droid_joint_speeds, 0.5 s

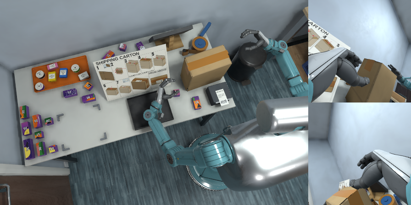R joints 33 30 -12 73 138 -59 -27, 547 -192 1103, -8 100 0, 86 7 50, 52, tips 16 14 124, 21 80 125, 4 81 126. L joints 11 23 3 74 137 -65 -43, 477 233 972, 10 -99 0, -86 -9 -50, 52, tips 15 -13 124, 21 -80 125, 4 -80 126. Torso joints 349. Base. Camera 54 493 2226, 28 -9 -96, -33 -95 -1

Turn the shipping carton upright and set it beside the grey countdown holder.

[0.00, 0.00, 0.00, 0.00, 0.00, 0.00, 0.00, 0.46, 0.000, 0.000, 0.000, 0.000, 0.000, 0.000, 0.000, 0.000, 0.000, 0.01, 0.00, 0.00, -0.02, 0.00, -0.01, 0.00, 0.46, 0.000, 0.000, 0.000, 0.000, 0.000, 0.000, 0.000, 0.000, 0.000, 0.000, 0.022, 0.059, -0.130]
